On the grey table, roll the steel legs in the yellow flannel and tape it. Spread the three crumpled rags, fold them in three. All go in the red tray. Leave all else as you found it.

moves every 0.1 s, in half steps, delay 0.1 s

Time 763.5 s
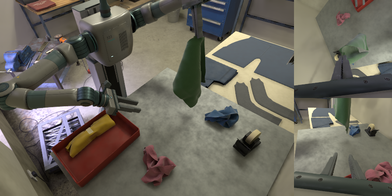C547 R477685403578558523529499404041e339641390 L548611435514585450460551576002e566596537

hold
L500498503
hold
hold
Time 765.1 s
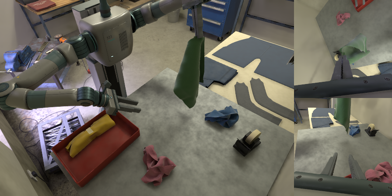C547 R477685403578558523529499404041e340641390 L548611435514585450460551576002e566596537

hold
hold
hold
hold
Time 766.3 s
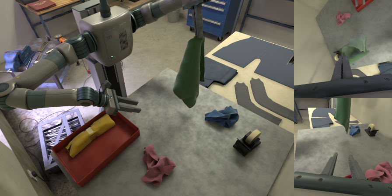C547 R477685403578558523529499404041e340641390 L548611435514585450460551576002e566596537

hold
hold
hold
hold
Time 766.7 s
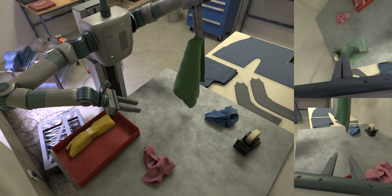C547 R477685403578558523529499404041e340641390 L548611435514585450460551576002e566596537

hold
hold
L503498503 B499500500
L507498498 B496500500
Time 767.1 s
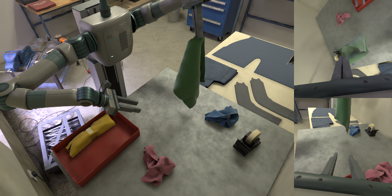C547 R477685403578558523529499404041e340641390 L548611435514585450460551576002e566596537

L509498495 B494500500
L512498492 B491500499
L516496490 B490500499
L523498485 B488500499
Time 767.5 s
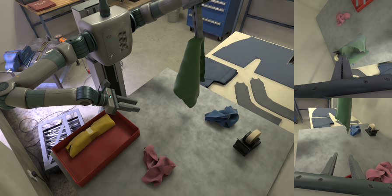C547 R476685405578558523529499404041e338641391 L548611435514586450460551576002e564596538

L525498482 B486500499
L529500480 B485501499
L528498478 B484501499
L529496480497498500500 B484500499
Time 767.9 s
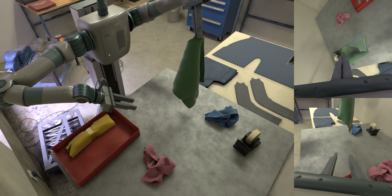C547 R471685408578558523529499404041e333641396 L548611435514586450460551576002e560597539

L532498477 B484500499
L529496477 B485500499
L528498478 B485501499
L526498480 B486500499
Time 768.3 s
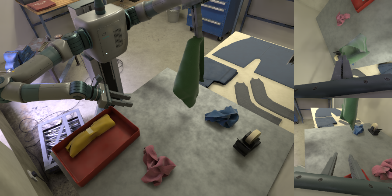C547 R466685413578558523528499404041e328641401 L548611435514585450459551576002e554597540

L524498483 B487500499
L521498486 B489500499
L517500488 B492501499
L513498493 B494500500
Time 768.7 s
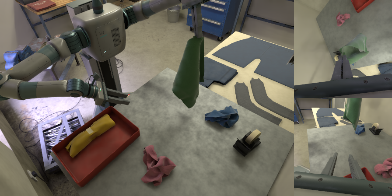C547 R462685417578558523528499404041e324641405 L548611435514585450460551576002e549598541

L511500496
B498500500
hold
L500498503
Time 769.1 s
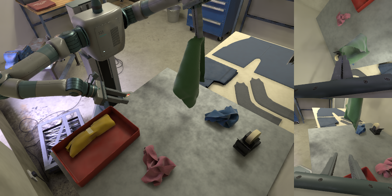C547 R461685418578558523528499404041e323641406 L548611435514585449460551576002e548598541

hold
hold
hold
hold
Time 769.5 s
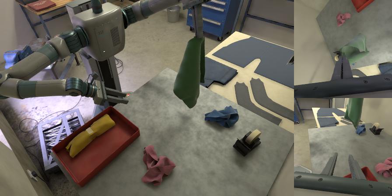C547 R461685418578558522528499404041e323641406 L548611435514585450460551576002e548598541

hold
hold
R502496504 L499498504499494502500
R506494505501500498500 L499498504498490506500
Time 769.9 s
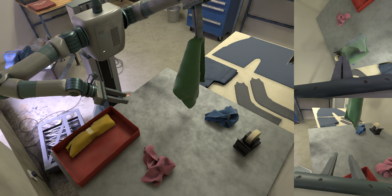C547 R461685418578558522528499404041e323641406 L548611435514585450460551576002e548598541

R512492507500502497500 L500496503497482510500
R515490507501502496500 L502496504496476515500
R518490509501502496500 L502496504495472516500
R518488509502502494500 L499496504495470516500
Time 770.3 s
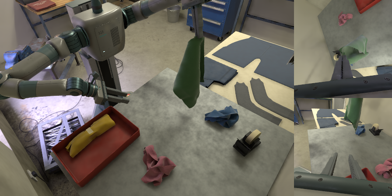C547 R462684419579557522527499404041e324641406 L548611435514585450451550571002e547597541

R518488509 L499496504493470515500
R517488508501502496500 L499496504495470516500
R518488507501504496500 L499496504495470516500
R519488508501504493500 L499496504495470516500
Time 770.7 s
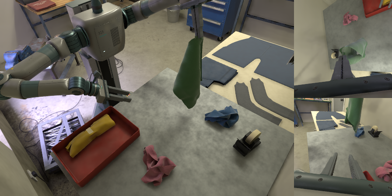C547 R465683420581554522526499404041e326641405 L548610435515585450435547560002e547597541

R519488508 L499498504495470516500
R518490509501502496500 L499496504495470516500
R518488509501502496500 L500496503495470516500
R518488509502502494500 L500496503495470516500
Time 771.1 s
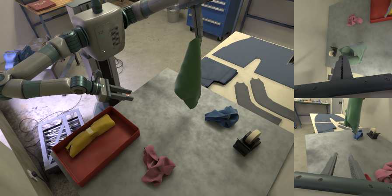C547 R468681420583552521525499403041e328641404 L548610435515585450422541546002e547597541

R518488507502502494500 L499496504495470516500
R518488507502502494500 L499496504495470516500
R518488507501504496500 L499496504495470516500
R518490509501504496500 L499496504495470516500
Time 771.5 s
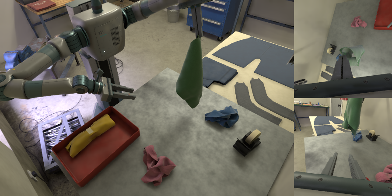C547 R471679421585549520524500403041e329641403 L548610435516585451411534531002e547596541

R518488509501504496500 L499496504495470516500
R518488509499502494500 L499496504493470515500
R518488507499502494500 L499498504495468516500
R518488507499502494500 L499498504495470516500
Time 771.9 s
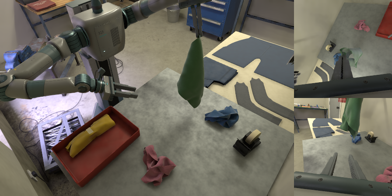C547 R475678422586547519522500402041e332641402 L548609435517586451404526513002e546596540

R518488509502502494500 L500498503495470516500
R518490509502502494500 L500496503495470516500
R518490509 L501496506495470516500
R518488509501502496500 L501496506495470516500
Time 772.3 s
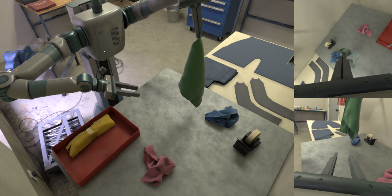C547 R478676422588544518520499402041e334641401 L548609435517586451402517496002e546595540

R517488508501504496500 L499498504495470516500
R517488508502504494500 L499498504495470516500
R518488507 L499498504495470516500
R519488508501502496500e519494492 L499496504495470516500
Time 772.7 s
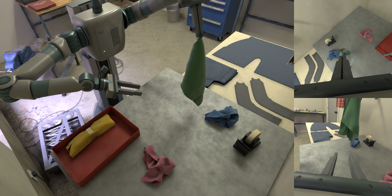C547 R480675423589541517519500402041e336641400 L548609435517586452403507478002e545595540

R518488507499502494500 L499496504494472513500
R515490507 L499496504494474513500
R511492506501502496500 L499496504497480510500
R508494506 L499496504497486507500
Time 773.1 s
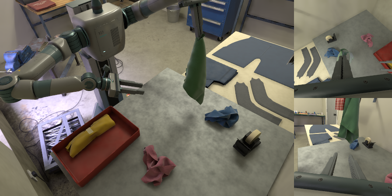C547 R483673424591539516518500402041e338641399 L548609435518586453407498462002e545595539

R505496507 L500498503499492504500
hold
hold
hold
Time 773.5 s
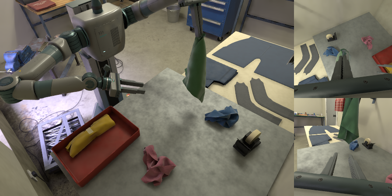C547 R484673424591538516517500401041e339641399 L548609435518586453410495457002e545594539

hold
hold
hold
R502498504
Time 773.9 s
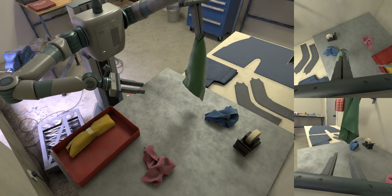C547 R484673424591538516517500401041e339641399 L548609435518587453410495456002e545594539

hold
hold
hold
hold
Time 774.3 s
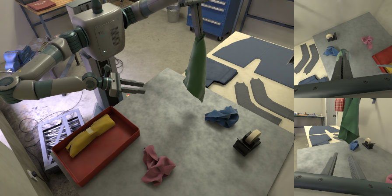C547 R485673424591538516517500401041e340641399 L548609435518587453410495456002e545594539

hold
hold
hold
hold
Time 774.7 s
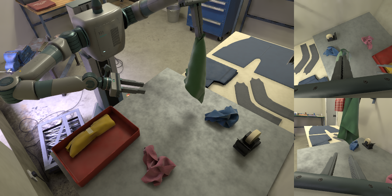C547 R485673424591538516517500401041e340641399 L548609435518587453410495456002e545594539

hold
hold
hold
hold
